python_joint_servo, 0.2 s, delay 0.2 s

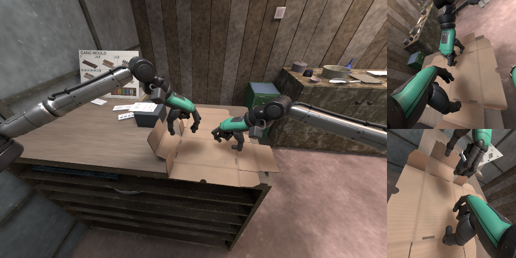R joints 86 47 -83 101 88 -52 -9, 527 -69 41, 2 3 -100, 50 87 3, 24, tips 17 19 107, 17 74 108, 6 43 74, -10 40 65, -21 39 59. L joints 87 45 -70 100 90 -72 -10, 513 84 116, -4 8 -100, -45 89 9, 57, tips 15 -12 124, 23 -83 125, 7 -84 125, -10 -40 66, -21 -39 59. Torso joints 239. Base. Head 6 32. Camera 146 9 422, 77 8 -63, 10 -100 -1
right.servo_j([1.498, 0.827, -1.445, 1.755, 1.534, -0.900, -0.165])
right.gripper.move(0.024)
right.move_thumb(0.017, 0.019, 0.107)
right.move_index(0.017, 0.074, 0.108)
right.move_middle(0.006, 0.043, 0.074)
right.move_ring(-0.010, 0.040, 0.065)
right.move_little(-0.021, 0.039, 0.059)
left.servo_j([1.517, 0.781, -1.220, 1.748, 1.568, -1.259, -0.169])
left.gripper.move(0.057)
left.move_thumb(0.015, -0.012, 0.124)
left.move_index(0.023, -0.083, 0.125)
left.move_middle(0.007, -0.084, 0.125)
left.move_ring(-0.010, -0.040, 0.066)
left.move_little(-0.021, -0.039, 0.059)
torso.move(0.239)
base.move(0.000, 0.000, 0.000)
head.move(0.099, 0.552)

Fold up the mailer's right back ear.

right.servo_j([1.416, 0.802, -1.304, 1.406, 1.883, -1.028, -0.805])
right.gripper.move(0.028)
right.move_thumb(0.016, 0.017, 0.107)
right.move_index(0.016, 0.077, 0.108)
right.move_ring(-0.010, 0.040, 0.066)
left.servo_j([1.477, 0.722, -1.259, 1.747, 1.494, -1.202, -0.113])
left.gripper.move(0.056)
left.move_index(0.023, -0.082, 0.125)
left.move_middle(0.006, -0.082, 0.125)
left.move_little(-0.021, -0.039, 0.060)
head.move(0.097, 0.552)
